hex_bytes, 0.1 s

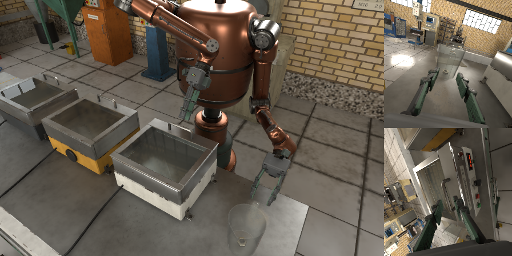R -23 605 859, -34 77 -55, 40 64 65, 32. L 258 778 589, -52 17 -84, -85 0 52, 52. Camera 1730, 0 62 79, 100 0 0

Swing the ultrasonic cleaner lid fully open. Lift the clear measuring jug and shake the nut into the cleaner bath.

7FC800889800800800C448047F88878008008009F8
